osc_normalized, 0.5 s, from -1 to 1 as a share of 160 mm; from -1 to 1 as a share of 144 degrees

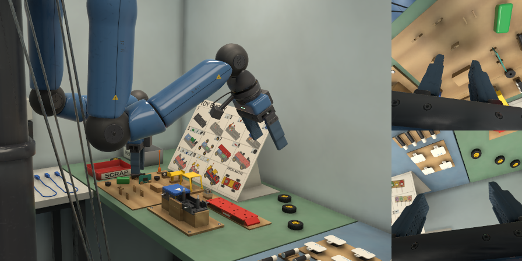R 439 -282 294, 50 -7 -86, 14 99 0, 94. L 373 264 82, 0 -1 -100, 70 71 -1, 40. Base. Camera -414 -1189 595, 56 80 -23, 82 -57 2

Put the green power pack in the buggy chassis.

[0.000, 0.000, 0.000, 0.000, 0.000, 0.000, -1.00, -0.028, 0.540, -0.143, 0.002, -0.001, 0.124, 0.15, 0.000, 0.000, 0.000]
